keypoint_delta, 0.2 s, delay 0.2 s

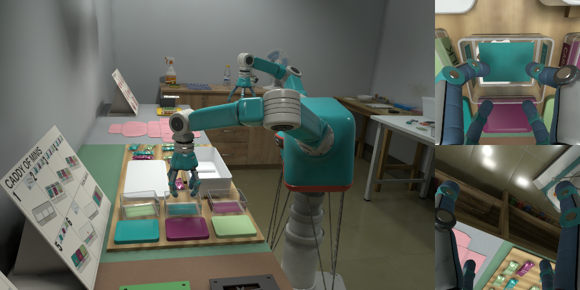R 150 330 1868, -1 100 0, -12 0 -99, 126, tips 0 -73 123, 72 0 123, 0 72 123, -72 0 123. L -80 460 1001, 1 100 0, 57 0 82, 58, tips 0 36 123, 35 0 123, 0 -35 123, -35 0 123. Base. Camera 1323, 2 30 95, 100 -5 0

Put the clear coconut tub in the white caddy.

R501500500 L499532504499500505495499497t500500500i500500500m500500500r500500500 B500500500
